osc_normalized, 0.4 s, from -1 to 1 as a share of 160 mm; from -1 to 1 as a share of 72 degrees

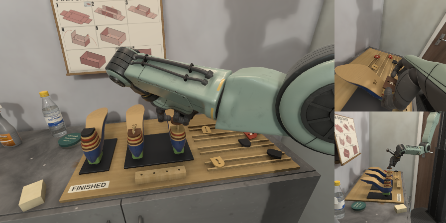R 559 36 156, 35 -16 -92, -41 -91 0, 22, tips 23 27 129, 23 83 131, 8 54 77, -14 52 68. Base. Camera 144 282 423, 80 -41 -43, -47 -88 -5

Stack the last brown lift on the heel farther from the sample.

[-0.001, -0.004, -0.064, -0.011, -0.013, 0.004, 0.88, 0.000, 0.000, 0.000, 0.000, 0.000, 0.000, 0.000, 0.000, 0.000, 0.000, 0.000, 0.000, 0.000, 0.000, 0.000]
